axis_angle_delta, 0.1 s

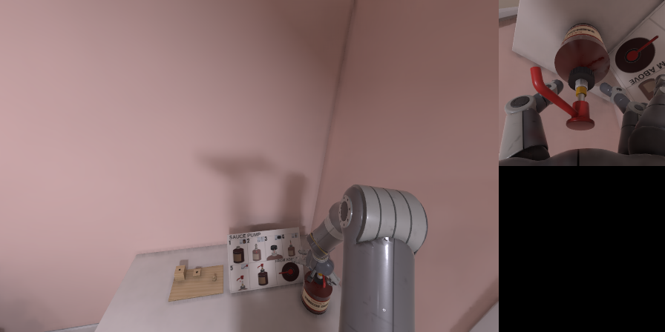R 553 -175 203, 20 -23 -95, 73 68 -1, 68, tips 0 -47 176, 30 124 157, 0 44 178, -30 121 160. Base. Camera 33 156 979, 92 0 -39, 0 -100 0

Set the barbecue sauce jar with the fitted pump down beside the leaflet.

position: 0.0 0.1 -1.4; rotation: 0.92 0.31 -0.25 1.8; gripper: 6.8; thumb: 0.0 0.0 0.0; index: 0.0 0.0 0.0; middle: 0.0 0.0 0.0; ring: 0.0 0.4 -0.3
